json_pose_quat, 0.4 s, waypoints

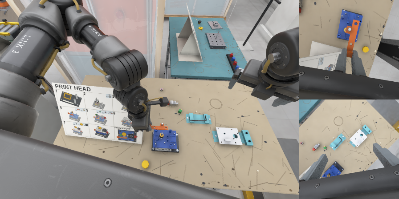R 431 -220 1260, 35 -23 -91, -38 -92 8, 110. L 332 75 1077, 4 -23 -97, -98 -19 1, 13. Base. Head 14 55. Camera 120 16 1575, 55 14 -82, 25 -97 0
{"right": {"position": [0.431, -0.220, 1.260], "rotation": [0.080, 0.960, -0.184, 0.196], "gripper": 0.110}, "left": {"position": [0.332, 0.075, 1.077], "rotation": [0.078, 0.767, -0.631, 0.091], "gripper": 0.013}, "base": [0.000, 0.000, 0.000], "head": [0.251, 0.961]}

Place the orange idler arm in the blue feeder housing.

{"right": {"position": [0.431, -0.219, 1.260]}, "left": {"position": [0.318, 0.063, 0.990], "rotation": [0.079, 0.766, -0.631, 0.092], "gripper": 0.000}}
